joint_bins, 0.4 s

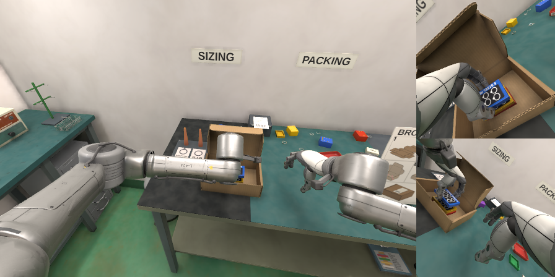R joints 42 67 -57 130 26 -58 64, 607 -215 962, 19 7 -98, 92 32 21, 76, tips 11 5 134, 26 96 136, 7 97 135, -11 43 71. L joints 65 30 -76 100 30 -81 87, 678 -6 896, 2 0 -100, -100 1 -2, 51, tips 13 -16 134, 25 -83 135, 7 -83 135, -11 -47 60. Torso joints 734. Base. Head 9 37. Camera 143 11 1447, 79 12 -60, 15 -99 0

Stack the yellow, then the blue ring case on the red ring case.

128 128 128 128 128 128 128 187 128 128 128 128 128 128 128 128 128 128 128 128 125 125 121 120 123 136 132 88 128 128 128 128 128 128 128 128 128 128 128 128 128 128 128 128 128 128
